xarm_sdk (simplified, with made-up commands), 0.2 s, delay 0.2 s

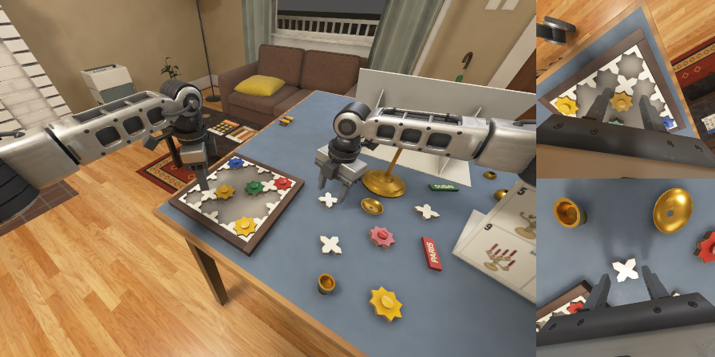R 471 -253 39, 0 0 -100, -89 -45 0, 55. L 541 77 81, 0 0 -100, 100 3 0, 50. Base. Camera 122 -15 440, 73 -13 -67, -18 -98 0
right.set_servo_cartesian([470.7, -253.1, 39.4, -179.9, 0.0, -63.3])
right.set_gripper_position(428)
left.set_servo_cartesian([541.2, 76.5, 81.1, 179.9, 0.1, 91.6])
left.set_gripper_position(388)
base.move(0.0, 0.0, 0.0)

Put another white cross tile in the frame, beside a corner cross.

right.set_servo_cartesian([469.8, -253.1, 15.9, -179.9, 0.0, -63.3])
left.set_servo_cartesian([541.3, 76.5, 81.0, 180.0, 0.1, 91.6])
